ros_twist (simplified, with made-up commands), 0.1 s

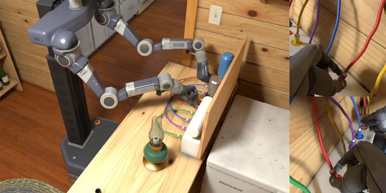R 693 -19 65, 71 -23 -67, 16 97 -18, 2, tips 16 34 124, 16 57 125, 7 45 63, -10 43 56, -22 41 51. L 727 211 67, 59 33 -74, 16 85 50, 3, tips 16 -34 125, 16 -58 126, 6 -45 63, -10 -43 56, -22 -42 51. Base. Camera 841 -1230 1235, -25 69 -68, 94 33 -1

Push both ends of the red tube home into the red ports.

right_twist: {linear: {x: 0.038, y: -0.004, z: 0.000}, angular: {x: 0.00, y: -0.12, z: 0.00}}
right_gripper: {position: 0.000}
right_thumb: {thumb_x: 0.000, thumb_y: 0.000, thumb_z: 0.000}
right_index: {index_x: 0.000, index_y: 0.000, index_z: 0.000}
right_middle: {middle_x: 0.000, middle_y: 0.000, middle_z: 0.000}
right_ring: {ring_x: 0.000, ring_y: 0.000, ring_z: 0.000}
right_little: {little_x: 0.000, little_y: 0.000, little_z: 0.000}
left_twist: {linear: {x: 0.032, y: -0.001, z: -0.004}, angular: {x: -0.11, y: -0.44, z: -0.26}}
left_gripper: {position: 0.000}
left_thumb: {thumb_x: 0.000, thumb_y: 0.000, thumb_z: 0.000}
left_index: {index_x: 0.000, index_y: 0.000, index_z: 0.000}
left_middle: {middle_x: 0.000, middle_y: 0.000, middle_z: 0.000}
left_ring: {ring_x: 0.000, ring_y: 0.000, ring_z: 0.000}
left_little: {little_x: 0.000, little_y: 0.000, little_z: 0.000}
cmd_vel: {linear: {x: 0.000, y: 0.000}, angular: {z: 0.00}}
